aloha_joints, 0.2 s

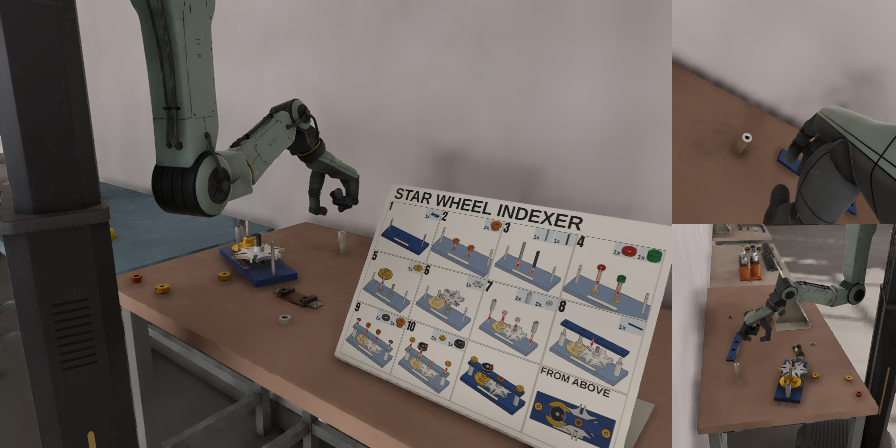R joints -38 -6 115 -19 -77 32, 459 234 126, 0 1 -100, 100 9 0, 18, tips 22 30 129, 23 83 130, 8 52 90, -14 49 79. Torso joints 825. Base. Camera -132 -821 442, 48 84 -27, 87 -50 -1
[-0.660, -0.107, 2.007, -0.330, -1.346, 0.552, 0.16, 0.022, 0.030, 0.129, 0.023, 0.083, 0.130, 0.008, 0.052, 0.090, -0.014, 0.049, 0.079, 0.825, 0.000, 0.000, 0.000]

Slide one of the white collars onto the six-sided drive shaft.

[-0.553, -0.092, 1.971, -0.359, -1.338, 0.590, 0.16, 0.022, 0.030, 0.129, 0.023, 0.083, 0.130, 0.008, 0.052, 0.090, -0.014, 0.049, 0.079, 0.825, 0.000, 0.000, 0.000]
